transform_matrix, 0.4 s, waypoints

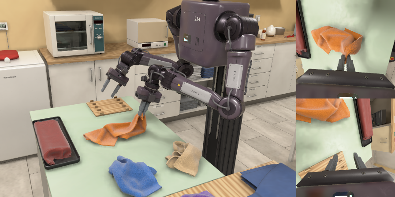R 437 -290 945, 58 0 -82, 80 -18 57, 50. L 360 -39 917, 33 -6 -94, -94 8 -33, 6. Base. Camera 888 1050 1482, -42 -82 -38, -89 45 2
right matrix: 0.150 0.803 0.576 0.437 0.983 -0.185 0.001 -0.290 0.107 0.566 -0.817 0.945; gripper: 0.050
left matrix: -0.100 -0.939 0.328 0.360 -0.994 0.083 -0.064 -0.039 0.033 -0.333 -0.942 0.917; gripper: 0.006
base: 0.000 0.000 0.000

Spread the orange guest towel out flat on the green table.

left matrix: -0.025 -0.975 0.219 0.328 -1.000 0.021 -0.019 -0.040 0.014 -0.220 -0.975 0.869; gripper: 0.005
